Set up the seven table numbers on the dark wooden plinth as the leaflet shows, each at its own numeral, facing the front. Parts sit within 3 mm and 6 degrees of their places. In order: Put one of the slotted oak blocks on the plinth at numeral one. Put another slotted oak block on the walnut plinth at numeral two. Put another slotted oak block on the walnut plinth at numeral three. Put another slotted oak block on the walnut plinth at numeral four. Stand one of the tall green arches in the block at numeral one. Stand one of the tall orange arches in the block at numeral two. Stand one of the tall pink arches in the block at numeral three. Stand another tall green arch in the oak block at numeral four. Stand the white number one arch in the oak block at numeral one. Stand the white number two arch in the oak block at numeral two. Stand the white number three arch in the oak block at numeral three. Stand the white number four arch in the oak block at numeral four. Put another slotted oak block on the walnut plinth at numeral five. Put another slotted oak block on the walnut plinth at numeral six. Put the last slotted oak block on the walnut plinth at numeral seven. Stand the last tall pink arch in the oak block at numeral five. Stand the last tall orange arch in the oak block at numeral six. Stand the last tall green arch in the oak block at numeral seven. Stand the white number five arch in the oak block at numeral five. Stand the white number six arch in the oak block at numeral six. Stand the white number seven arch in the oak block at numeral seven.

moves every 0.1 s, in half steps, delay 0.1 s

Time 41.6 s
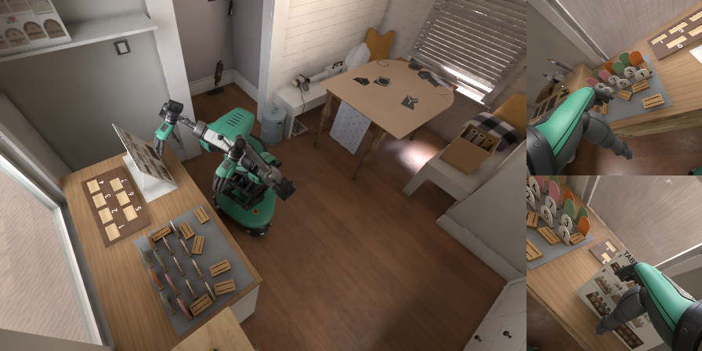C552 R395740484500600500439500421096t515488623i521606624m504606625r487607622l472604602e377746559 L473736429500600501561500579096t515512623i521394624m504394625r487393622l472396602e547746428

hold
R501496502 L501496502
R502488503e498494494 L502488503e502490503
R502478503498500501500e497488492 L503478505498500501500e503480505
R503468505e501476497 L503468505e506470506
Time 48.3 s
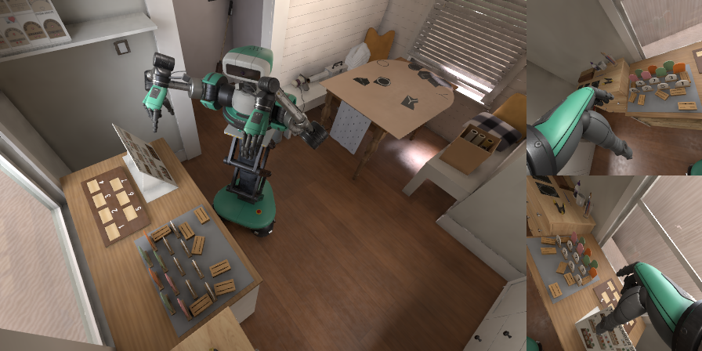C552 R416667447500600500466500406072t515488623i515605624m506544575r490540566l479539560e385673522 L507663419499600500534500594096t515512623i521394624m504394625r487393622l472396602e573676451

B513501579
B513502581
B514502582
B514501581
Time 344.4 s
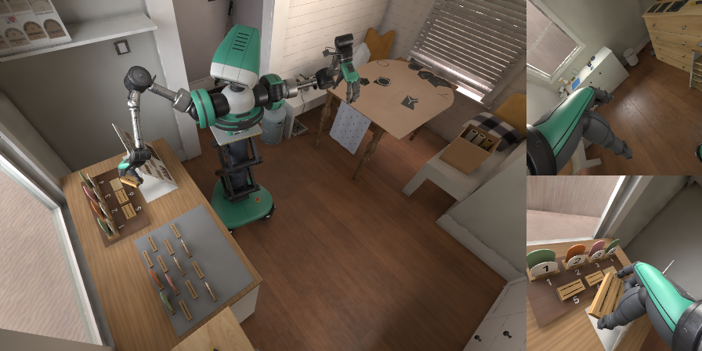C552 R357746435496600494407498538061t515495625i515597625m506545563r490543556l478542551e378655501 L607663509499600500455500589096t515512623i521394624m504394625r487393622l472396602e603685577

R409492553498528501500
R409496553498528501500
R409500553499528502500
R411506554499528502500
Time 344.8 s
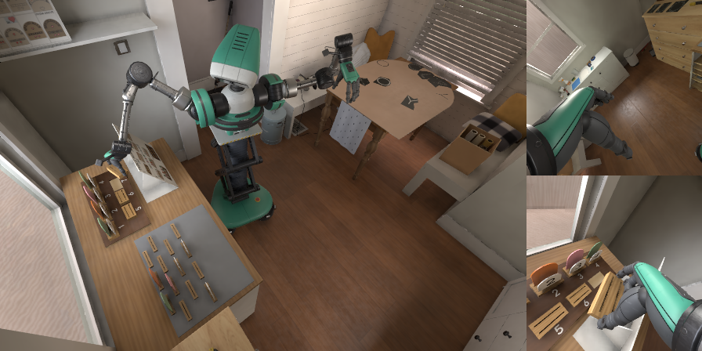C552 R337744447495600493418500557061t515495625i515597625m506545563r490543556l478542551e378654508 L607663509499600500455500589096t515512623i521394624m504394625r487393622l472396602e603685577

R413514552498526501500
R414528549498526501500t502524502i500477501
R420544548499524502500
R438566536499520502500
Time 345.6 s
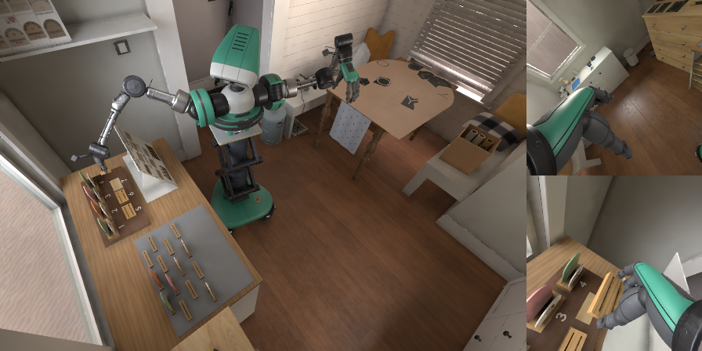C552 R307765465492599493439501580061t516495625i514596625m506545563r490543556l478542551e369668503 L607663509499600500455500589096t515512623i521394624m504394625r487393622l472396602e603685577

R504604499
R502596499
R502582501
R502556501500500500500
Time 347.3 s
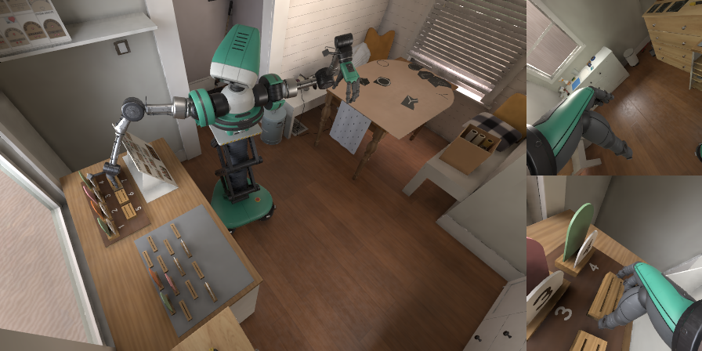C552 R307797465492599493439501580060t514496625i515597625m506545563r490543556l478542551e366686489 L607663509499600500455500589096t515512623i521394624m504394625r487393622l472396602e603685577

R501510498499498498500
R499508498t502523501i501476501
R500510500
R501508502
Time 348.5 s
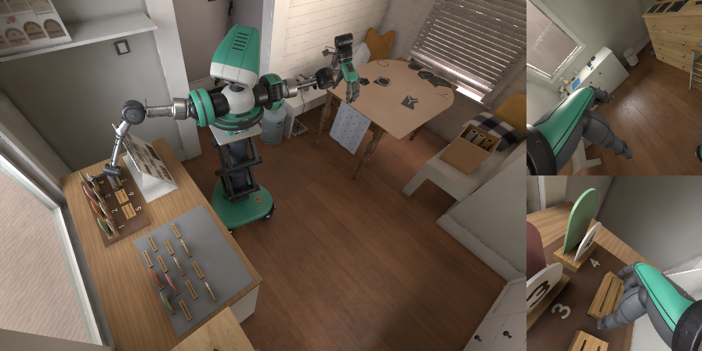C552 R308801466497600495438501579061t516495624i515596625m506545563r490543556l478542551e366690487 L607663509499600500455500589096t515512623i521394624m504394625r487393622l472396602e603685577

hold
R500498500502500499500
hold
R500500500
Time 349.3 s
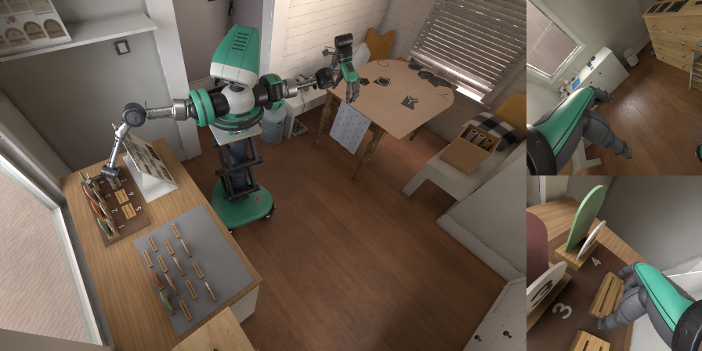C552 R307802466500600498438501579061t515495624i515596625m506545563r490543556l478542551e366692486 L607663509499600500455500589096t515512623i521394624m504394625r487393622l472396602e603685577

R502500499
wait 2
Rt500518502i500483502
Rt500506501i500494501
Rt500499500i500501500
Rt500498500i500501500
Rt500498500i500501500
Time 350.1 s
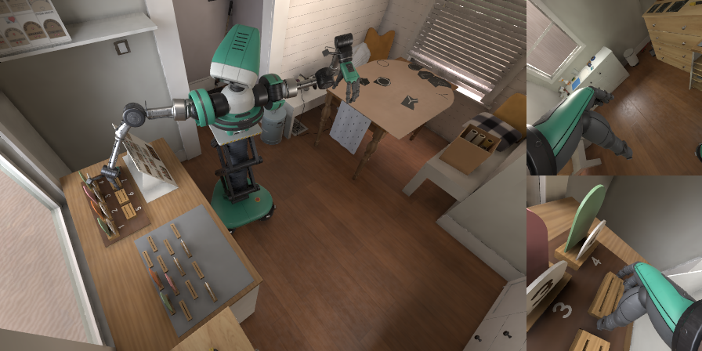C552 R308802466500600498438501579064t516493624i515599625m506545563r490543556l478542551e366692486 L607663509499600500455500589096t515512623i521394624m504394625r487393622l472396602e603685577

Rt500498500i500501500
Rt500496499i500505499m500500502r500499501l500499501
Ri500505499m500499506r500499502l500500503
Rt500499500r500498506l500499503
Ri500501500m500500506r500499504l501498506
Ri500499500m500500506r500498504
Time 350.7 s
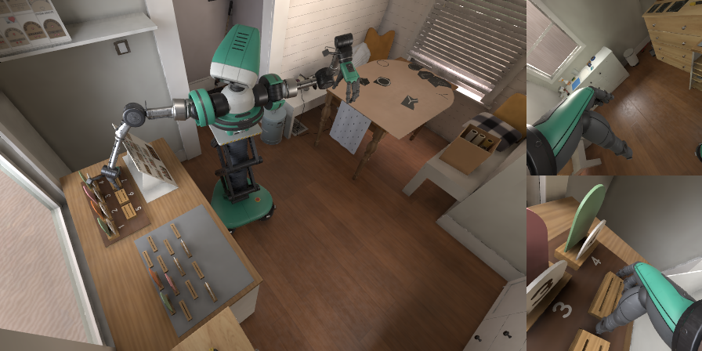C552 R308802466500600498438501579071t515489623i515605624m506544568r490541560l478541554e366692486 L607663509499600500455500589096t515512623i521394624m504394625r487393622l472396602e603685577

Rr500498503l500500503
Rr500499503l500500502
Rm500500501
Ri500504499r500500502
Rr500500502l501500501
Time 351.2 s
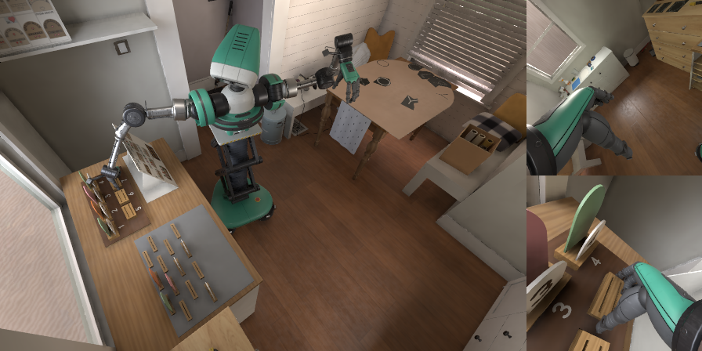C552 R307802466500600498438501579068t516490624i515601625m506544574r490539564l478539559e366692486 L607663509499600500455500589096t515512623i521394624m504394625r487393622l472396602e603685577

Rr500501501
R500496500r500501501
R500484500i499500500
R500468500i500499500
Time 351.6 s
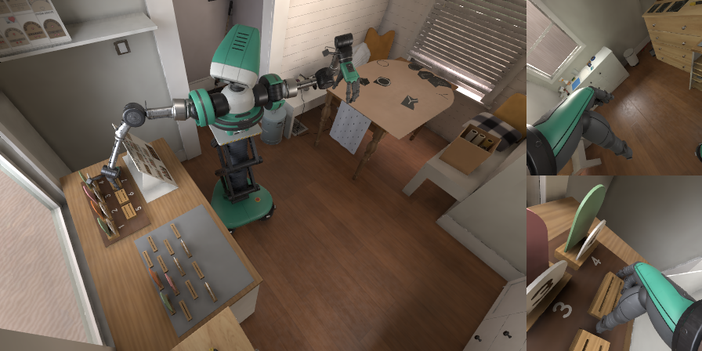C552 R308802465500600498438501579069t516490624i515604624m506544574r490540565l479539559e366692486 L607663509499600500455500589096t515512623i521394624m504394625r487393622l472396602e603685577

R506458492498500501500
R513454480498498501500
R530456458497498503500i500501500
R543460440495496505500t500504501i500496501
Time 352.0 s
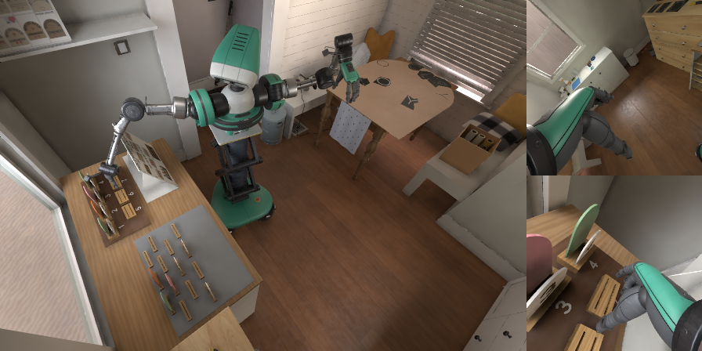C552 R309793463499600497438502578068t516490624i515603624m506544574r490540566l479539560e366686490 L607663509499600500455500589096t515512623i521394624m504394625r487393622l472396602e603685577

R551462430495496505500t500507502i500491502
R552462425495496505500t500503501i500496501
R552464425493496506500t500506501i500494501e499502498
R552464425493496506500t500499499i500502499
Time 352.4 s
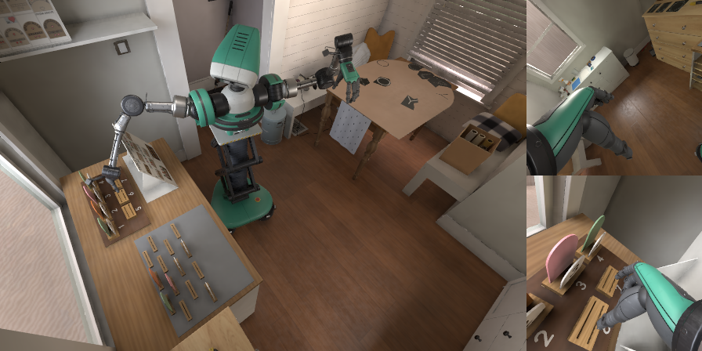C552 R319785449495600494436502577061t516495625i515597626m506544574r490540566l479539560e367682490 L607663509499600500455500589096t515512623i521394624m504394625r487393622l472396602e603685577

R552464425493496506500t499499499
R550466428495496505500i500504499
R546470435495496505500i500502500
R540476443495498505500
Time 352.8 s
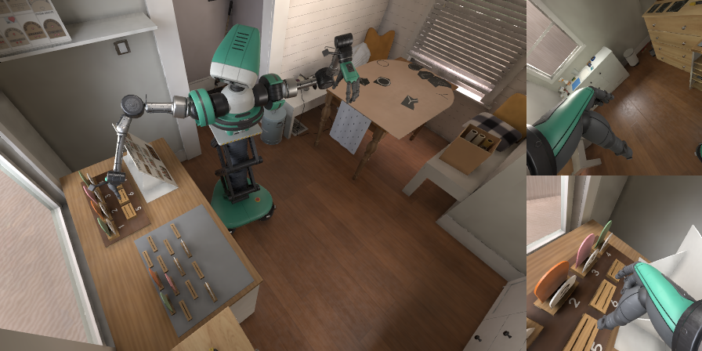C552 R330776433490599489434502575062t515495624i515599625m506544574r490540566l479539560e367683488 L607663509499600500455500589096t515512623i521394624m504394625r487393622l472396602e603685577

R530482458497498503500
R518488474496498501500
R507494490
R503498497
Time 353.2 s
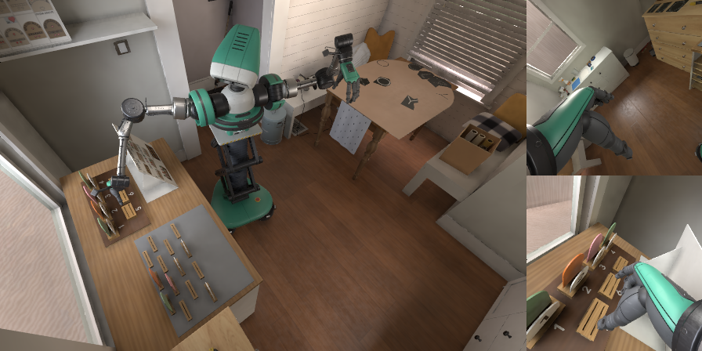C552 R336772423488598487432502574062t515494624i515599625m506544574r490540566l479539560e368686485 L607663509499600500455500589096t515512623i521394624m504394625r487393622l472396602e603685577

hold
hold
hold
B502501499
B507503498
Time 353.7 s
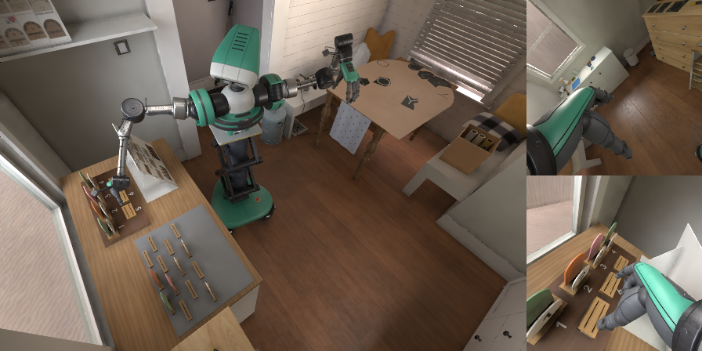C552 R337772423488598486432502573062t515494624i515599625m506544574r490540566l479539560e368686485 L607663509499600500455500589096t515512623i521394624m504394625r487393622l472396602e603685577

B511505498
B516507497
B520510495
B524512494
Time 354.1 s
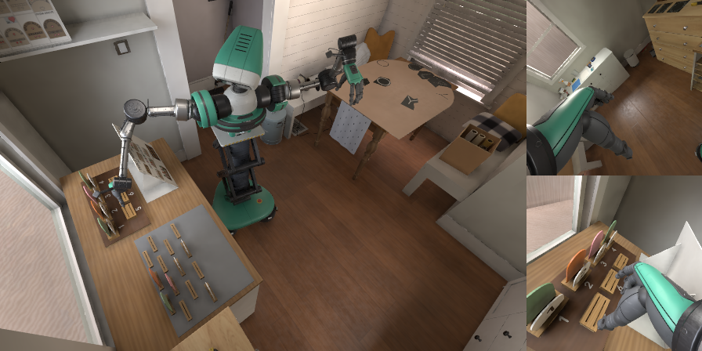C552 R340772420488598486433503574062t515494624i515599625m506544574r490540566l479539560e371686483 L611662505499600500456500590096t515512623i521394624m504394625r487393622l472396602e607685573

B528513493
B532515492
B535516491
B538517491
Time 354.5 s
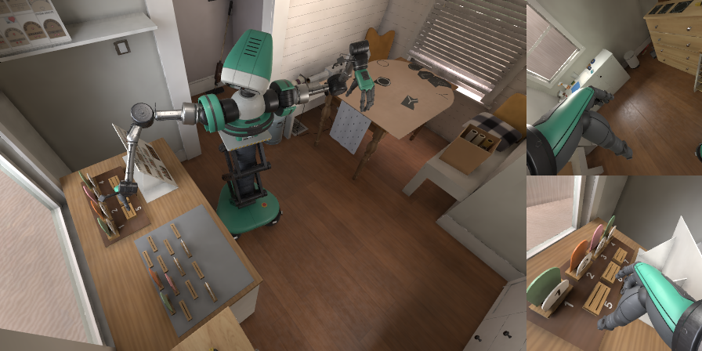C552 R348772416488598486434502575062t515494624i515599625m506544574r490540566l479539560e381686477 L620662495499600500457500590096t515512623i521394624m504394625r487393622l472396602e619685562

B541519490
B543520489
B545521489
B546521489
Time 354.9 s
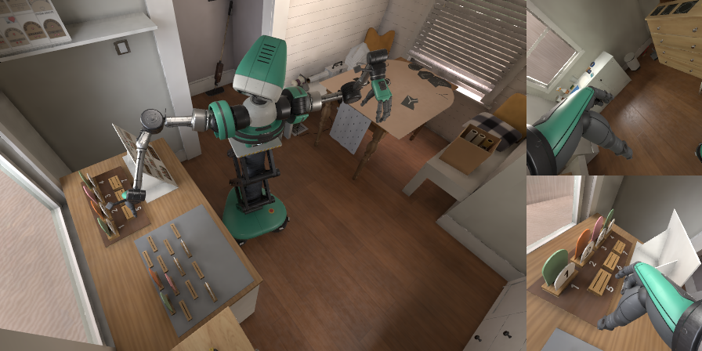C552 R359772408487598487437502577062t515494624i515599625m506544574r490540566l479539560e394686468 L634662478499600500460500592096t515512623i521394624m504394625r487393622l472396602e634685546

B547522489
B547522489
B547522489
B546521489
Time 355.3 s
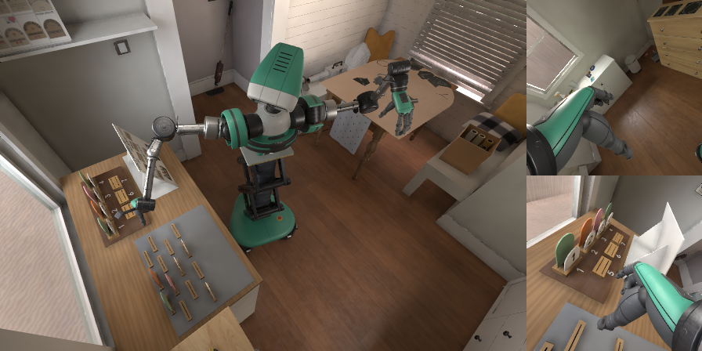C552 R374772397487598487440502580062t515494624i515599625m506544574r490540566l479539560e409686457 L652663456499600500464500593096t515512623i521394624m504394625r487393622l472396602e652685527

B545521489
B543520489
B541519490
B539518491
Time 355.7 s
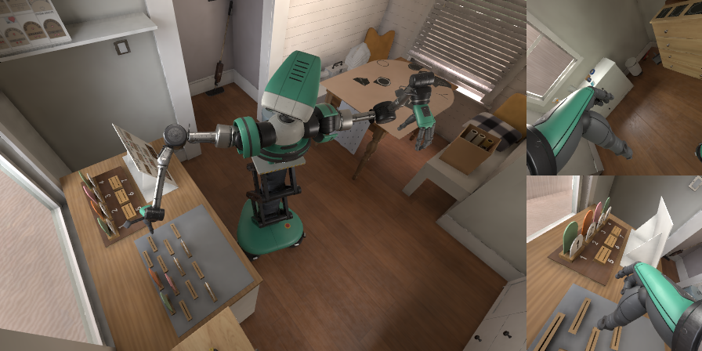C552 R386772387486598488442502582062t515494624i515599625m506544574r490540566l479539560e423686446 L666663437499600500467500594096t515512623i521394624m504394625r487393622l472396602e669685508

B536517491
B533515492
B529513493
B525512494
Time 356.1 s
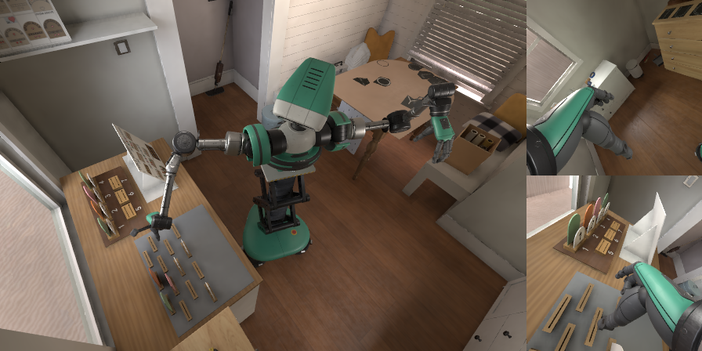C552 R396772379486598488444502583062t515494624i515599625m506544574r490540566l479539560e435686437 L677663422499600500469500595096t515512623i521394624m504394625r487393622l472396602e682685492

B521510495
B517508496
B512506497
B507503498
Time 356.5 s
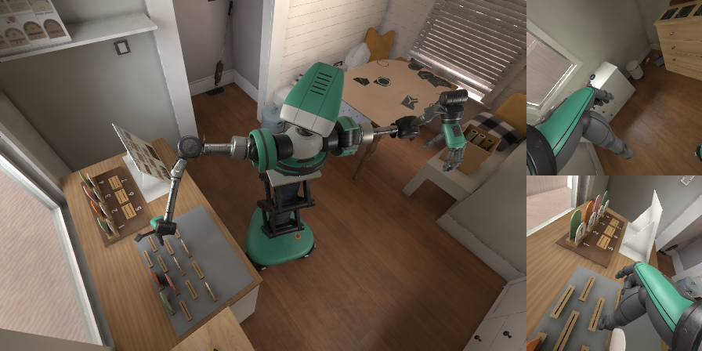C552 R401772374486598488446502584062t515494624i515599625m506544574r490540566l479539560e441686431 L682663413499600500471500596096t515512623i521394624m504394625r487393622l472396602e689685482

B503501499
hold
hold
hold
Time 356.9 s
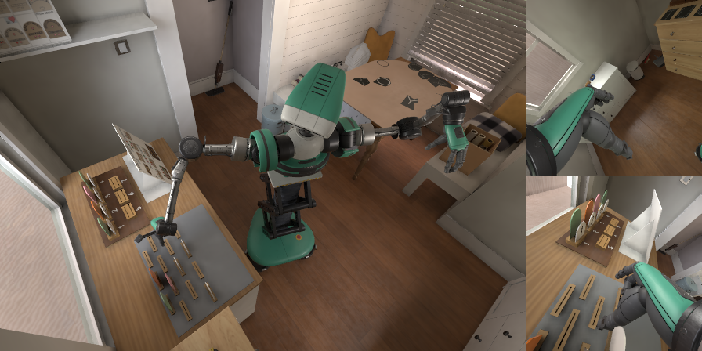C552 R401772374486598488446502584062t515494624i515599625m506544574r490540566l479539560e443686430 L683662412499600500471500596096t515512623i521394624m504394625r487393622l472396602e691685480

hold
hold
hold
hold
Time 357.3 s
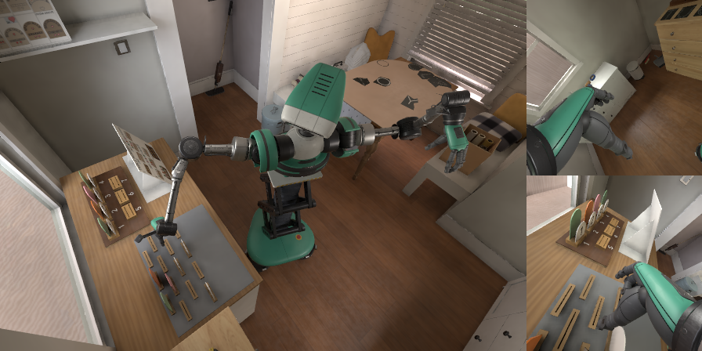C552 R402772374486598488446502584062t515494624i515599625m506544574r490540566l479539560e443686430 L683663412499600500471500596096t515512623i521394624m504394625r487393622l472396602e691685480

R506498486498500501500
R517496465497498504500
R528492442498496505500
R535490425496496506500
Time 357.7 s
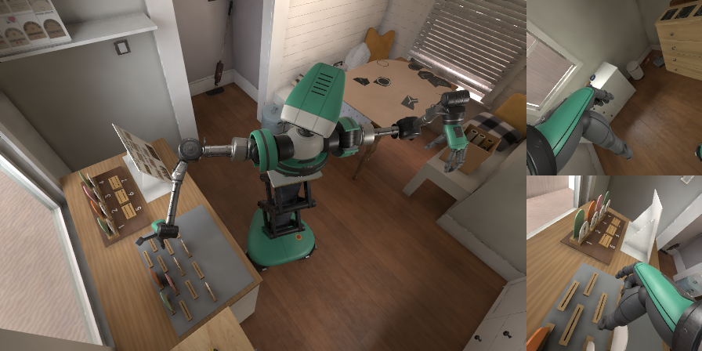C552 R404771369484598487445502583062t515494624i515599625m506544574r490540566l479539560e443687428 L683662413499600500471500596096t515512623i521394624m504394625r487393622l472396602e690685480

R539492415495496507500
R541492409495496509500
R542492407495496509500
R544494406494494510500
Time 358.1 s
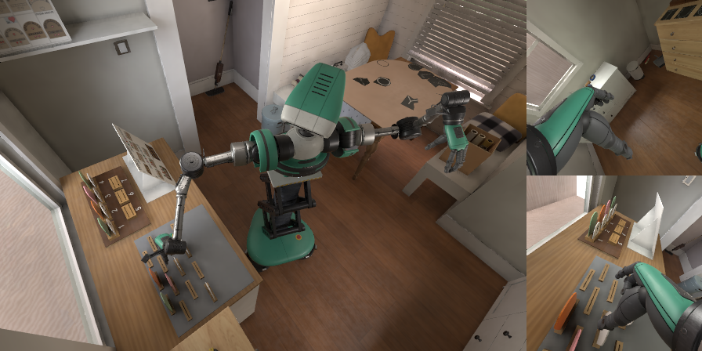C552 R412769350480597484442502582062t515494624i515599625m506544574r490540566l479539560e444698419 L683663412499600500471500596096t515512623i521394624m504394625r487393622l472396602e690685480

R544500406494494510500
R542506411494496510500
R531526434
R518546463497498504500
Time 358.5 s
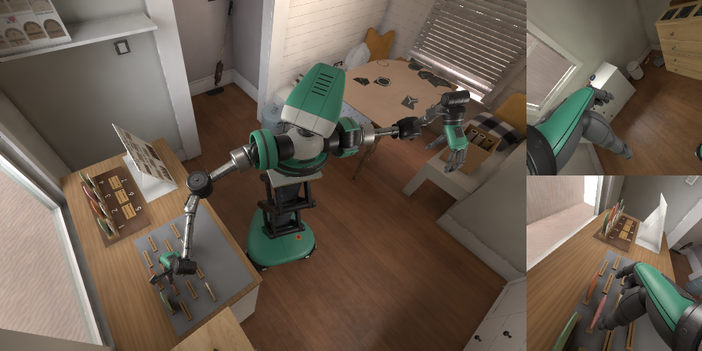C552 R421770330475595479440501580062t515494624i515599625m506544574r490540566l479539560e453713404 L683663412499600500471500596096t515512623i521394624m504394625r487393622l472396602e690685480

R506544484497498504500
R499530498
R498516501
hold
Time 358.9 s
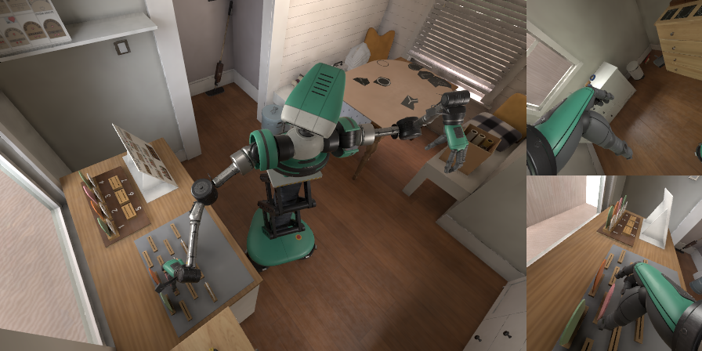C552 R422778327473594478439501580062t515494624i515599625m506544574r490540566l479539560e458718399 L683663412499600500471500596096t515512623i521394624m504394625r487393622l472396602e690685480

hold
hold
R500500500
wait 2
R498512501
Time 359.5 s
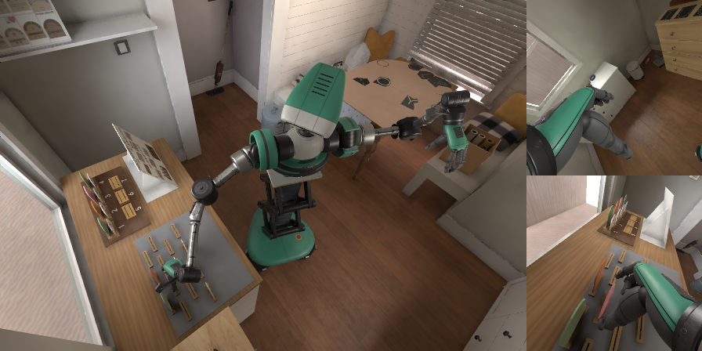C552 R422778327473594478439501579062t515494624i515599625m506544574r490540566l479539560e458718399 L683663412499600500471500596096t515512623i521394624m504394625r487393622l472396602e691685480

R496526502
R498530501498498501500
R501526502
R501518502500500500500
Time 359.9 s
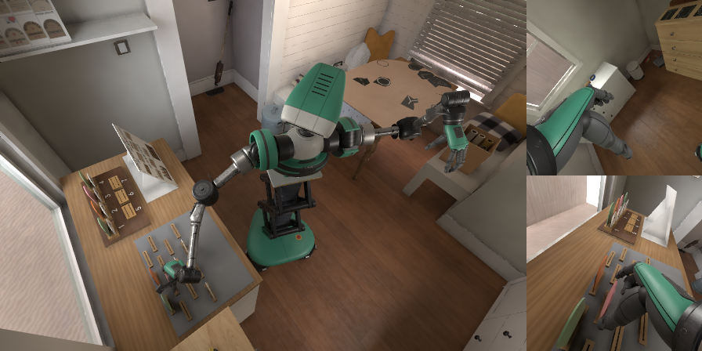C552 R422783327473594478439501579062t515494624i515599625m506544574r490540566l479539560e459720399 L683663412499600500471500596096t515512623i521394624m504394625r487393622l472396602e691685480

R498512501
hold
hold
Rt500503500i500497500
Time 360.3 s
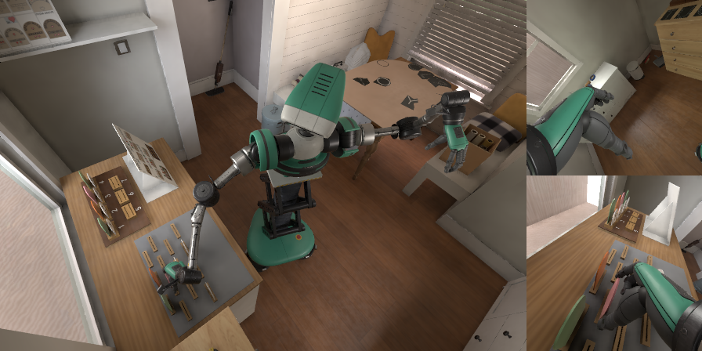C552 R421786327473594478439501579062t515494624i515599625m506544574r490540566l479539560e459721399 L683663412499600500471500596096t515512623i521394624m504394625r487393622l472396602e690685480

Rt500509500i500491500
Rt500503501i500498501
Rt500506501i500494501m500500498r500500498l500500498
Rt500503500i500497500m500500501r500500501l500499500
Rt500501499i500495499m500500501r500500501
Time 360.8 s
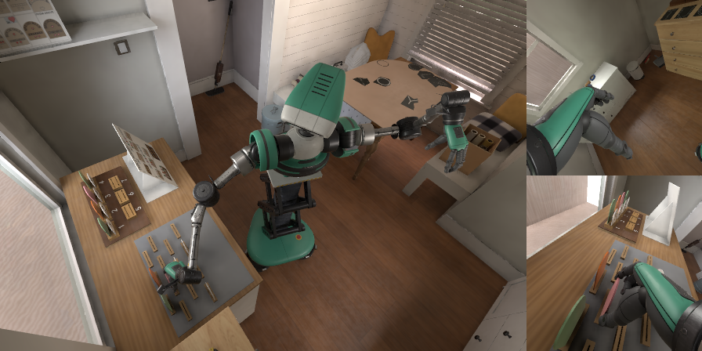C552 R421785327473594478439501579055t515500625i515595626m506544573r490540566l479540559e459721399 L683663412499600500471500596096t515512623i521394624m504394625r487393622l472396602e690685480

Rt500496499i500505499r500500501l500500501
Rt500501500i500500501m500500499r500500499l500500499
Rt500507500i500495500m500500497r500500497l501500497
Ri500492500r500500497l501500497
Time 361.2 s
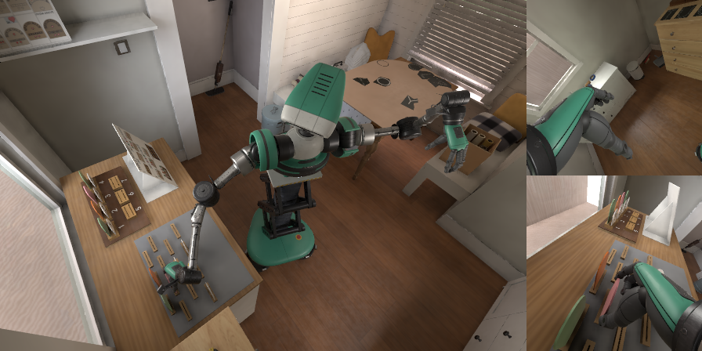C552 R421785327473594478439501579054t515500624i515594626m506544574r490540566l479539559e459721399 L683663412499600500471500596096t515512623i521394624m504394625r487393622l472396602e690685480

Rm500500497r500500497
Rt500506500i500495500m500500497r500500497l500500498
Ri500494500m500500497l500501498
R500498500m500500497r500501498
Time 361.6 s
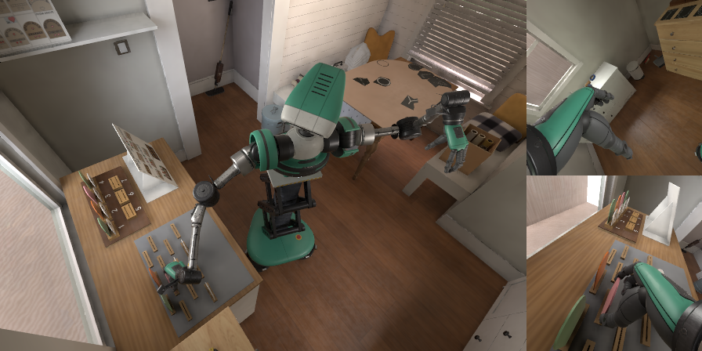C552 R421786327473594478439501579049t515503624i515590625m506544570r490540562l479539556e459721399 L683663412499600500471500596096t515512623i521394624m504394625r487393622l472396602e690685480

R500484500m500500497r500501498l500501499
R499468503
R490460511
R479462526r499501499l500500499
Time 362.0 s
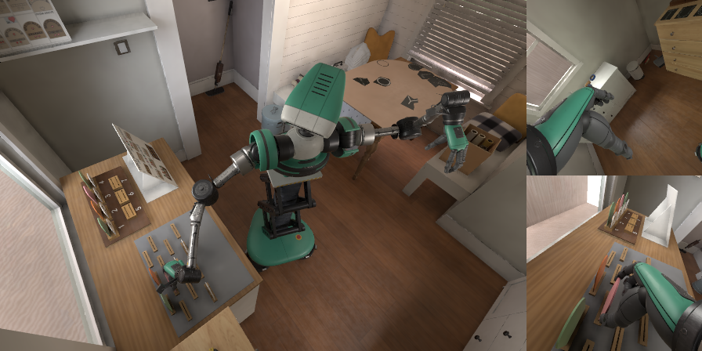C552 R421781327473594478439501579049t515503624i515590625m506544566r490541560l479540554e458720400 L683663412499600500471500596096t515512623i521394624m504394625r487393622l472396602e690685480

R459472549501500502500
R441484566
R434490574501500502500
R434490576502500504500
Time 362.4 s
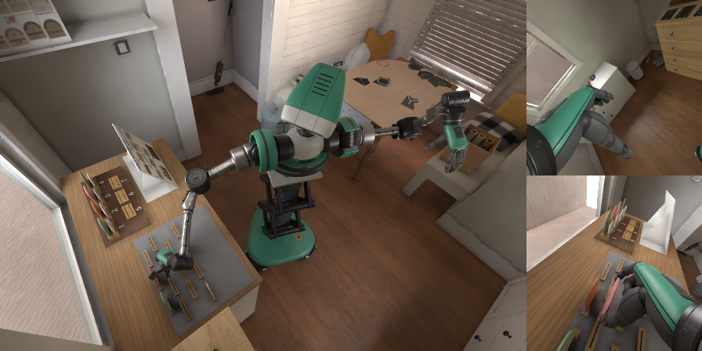C552 R411776339472593478439500579049t515503624i515590625m506544566r490541559l478540554e450712409 L683663412499600500471500596096t515512623i521394624m504394625r487393622l472396602e691685480

R435490578
R434492576501500502500
R433492577501502502500e488444539
R433492577502502504500e492452539
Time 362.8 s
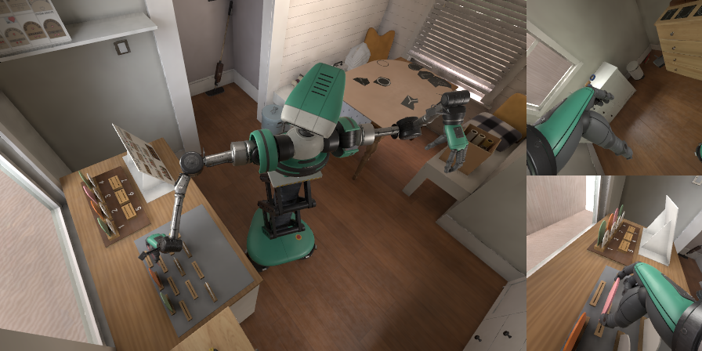C552 R397775355469593478439498579049t515503624i515590625m506544566r490541559l478540554e444697419 L683663412499600500471500596096t515512623i521394624m504394625r487393622l472396602e690685480

R433492577
R434492576501500502500
R434492576502500504500
R435492578
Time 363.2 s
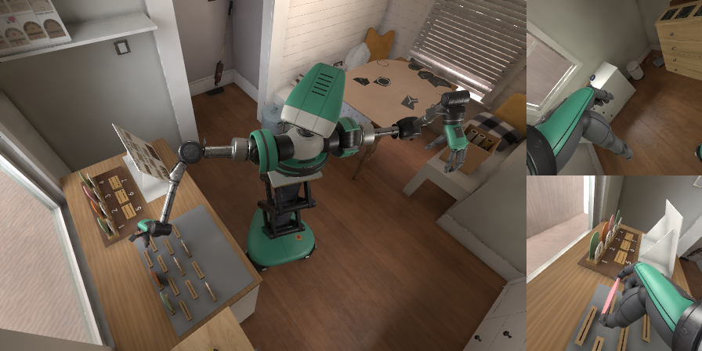C552 R382773372467592478439497579049t515503624i515590625m506544566r490541559l478540554e443687427 L683663412499600500471500596096t515512623i521394624m504394625r487393622l472396602e691685480

R435494578502500504500
R434494576
R432494575502500504500
R433494577
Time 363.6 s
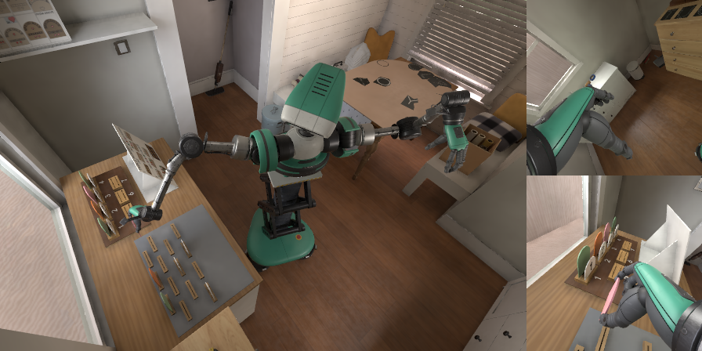C552 R367772389465591479439495579049t515503624i515590625m506544566r490541559l478540554e443681431 L683663412499600500471500596096t515512623i521394624m504394625r487393622l472396602e690685480

R434494576502502504500
R434494576
R434496576500500504500
R436498575
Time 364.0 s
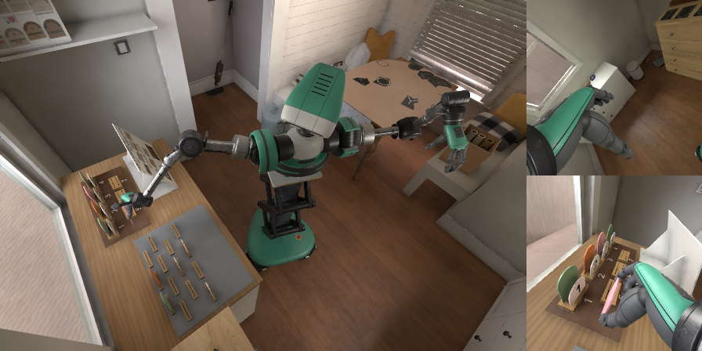C552 R352771406463591480440493579049t515503624i515590625m506544566r490541559l478540554e443681433 L683663412499600500471500596096t515512623i521394624m504394625r487393622l472396602e690685480

R446506564
R458512547501502502500
R479520526
R495522507501500502500
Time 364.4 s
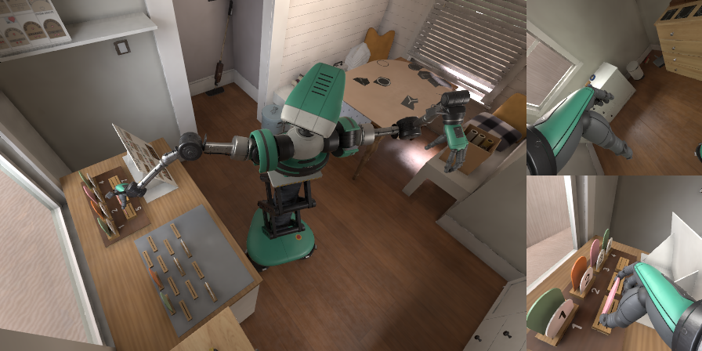C552 R341773419461590480440492579049t515503624i515590625m506544566r490541559l478540554e442686434 L683663413499600500471500596096t515512623i521394624m504394625r487393622l472396602e691685480

R500516500
hold
hold
hold
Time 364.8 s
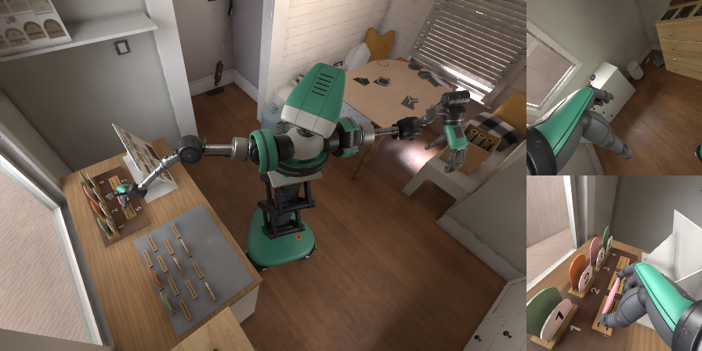C552 R341776419461590480440491579049t515503624i515590625m506544566r490541559l478540554e442689432 L683663412499600500471500596096t515512623i521394624m504394625r487393622l472396602e690685480

hold
hold
hold
R503500501501500502500
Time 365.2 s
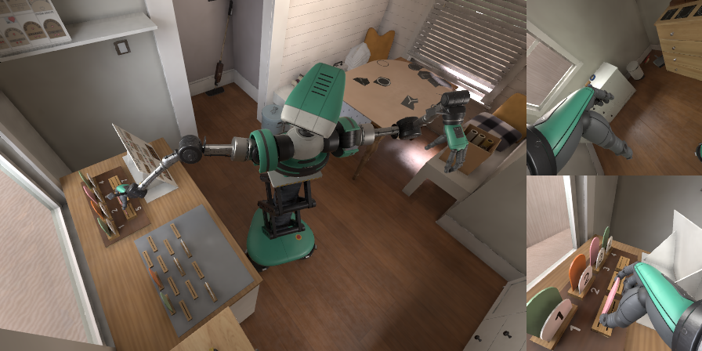C552 R341776419461590480440491579049t515503624i515590625m506544566r490541559l478540554e442689432 L683663412499600500471500596096t515512623i521394624m504394625r487393622l472396602e690685480

R504502505499500503500
R504502505499500503500
R502502504
R501504502
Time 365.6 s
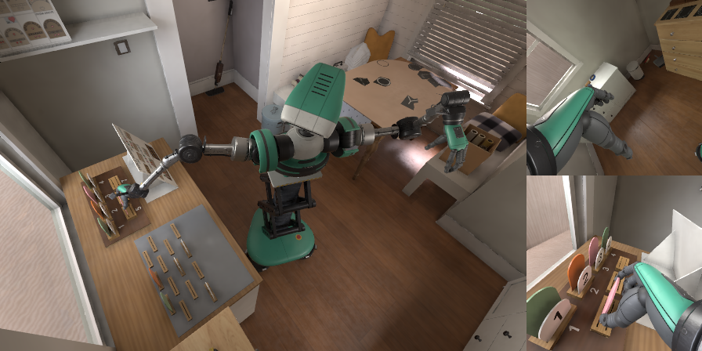C552 R342777420460589480440491579049t515503624i515590625m506544566r490541559l478540554e442688432 L683663413499600500471500596096t515512623i521394624m504394625r487393622l472396602e691685480

R500506500
R500508500
R500508500
R502506499
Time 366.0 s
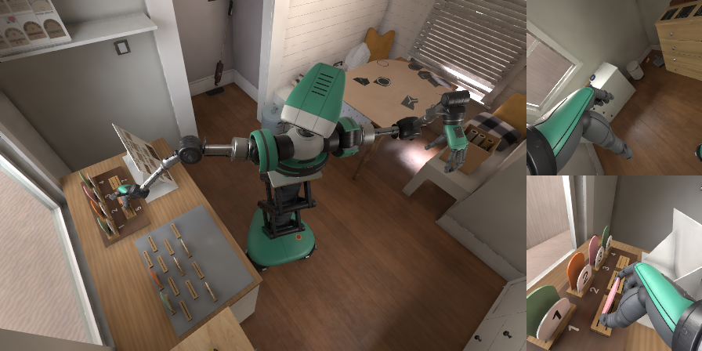C552 R342778420460589480440491579049t515503624i515590625m506544566r490541559l478540554e442689432 L683663412499600500471500596096t515512623i521394624m504394625r487393622l472396602e690685480

R503506496
R505504496
R504504494
R503500492
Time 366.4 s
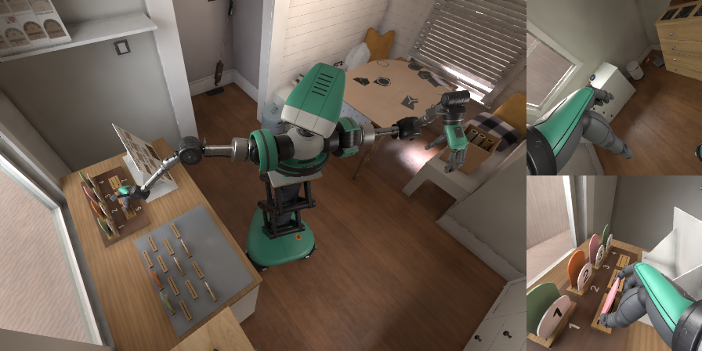C552 R342779419460589480440491579049t515503624i515590625m506544566r490541559l478540554e442690431 L683663413499600500471500596096t515512623i521394624m504394625r487393622l472396602e690685480

R505500491
R504500494
R500500496498500496500
R496500497498500492500
